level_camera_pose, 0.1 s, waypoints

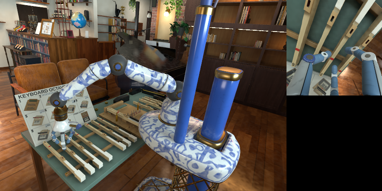R -375 594 701, 0 100 0, -61 0 -79, 48, tips 0 -18 146, 34 20 146, -34 20 146. Base. Camera 650, 3 38 92, 100 -8 0
R406649425500600500439500421048t500500500i500500500m500500500 B500500500

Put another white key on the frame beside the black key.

R406652425500600500439500421048i501500499
